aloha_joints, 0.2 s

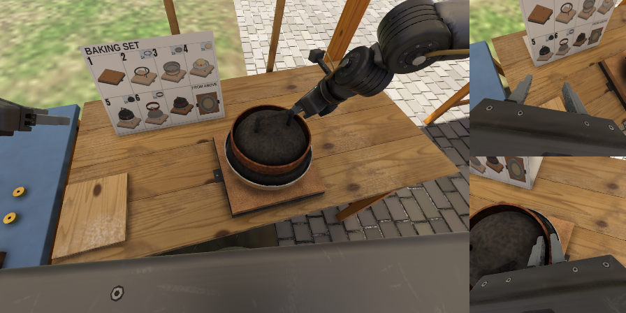R joints 113 45 -118 127 -48 -14 -53, 520 -206 194, 42 31 -85, 64 -77 3, 13. L joints 125 83 -115 127 -57 -4 -71, 490 413 247, 58 -27 -77, -42 -91 0, 60. Torso joints 687. Base. Camera 119 -5 608, 53 -4 -85, -7 -100 0
[2.177, 1.442, -2.015, 2.213, -0.999, -0.075, -1.233, 0.55, 1.978, 0.788, -2.058, 2.216, -0.837, -0.251, -0.924, 0.12, 0.687, 0.000, 0.000, 0.000]

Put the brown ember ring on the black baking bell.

[2.178, 1.444, -2.014, 2.214, -1.001, -0.074, -1.233, 0.55, 2.047, 0.790, -2.035, 2.223, -0.878, -0.175, -0.883, 0.40, 0.686, 0.000, 0.000, 0.000]
